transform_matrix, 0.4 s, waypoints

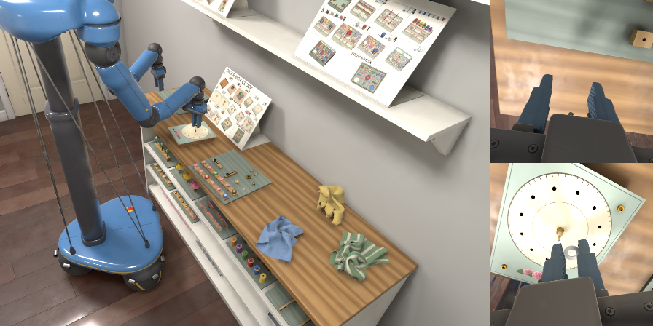R 466 63 886, 0 -1 -100, 71 -71 0, 18. L 336 473 904, 6 4 -100, 25 -97 -3, 44. Base. Camera 117 -1449 1862, 31 73 -61, 94 -32 10
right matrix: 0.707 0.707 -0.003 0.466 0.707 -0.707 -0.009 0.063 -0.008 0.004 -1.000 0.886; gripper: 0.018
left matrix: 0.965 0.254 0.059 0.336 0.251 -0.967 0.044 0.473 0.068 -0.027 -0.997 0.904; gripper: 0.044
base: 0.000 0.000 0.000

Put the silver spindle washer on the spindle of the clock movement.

right matrix: 0.707 0.707 -0.003 0.463 0.707 -0.707 -0.002 0.080 -0.004 -0.001 -1.000 0.883; gripper: 0.000
left matrix: 0.965 0.254 0.060 0.336 0.251 -0.967 0.044 0.472 0.069 -0.027 -0.997 0.904
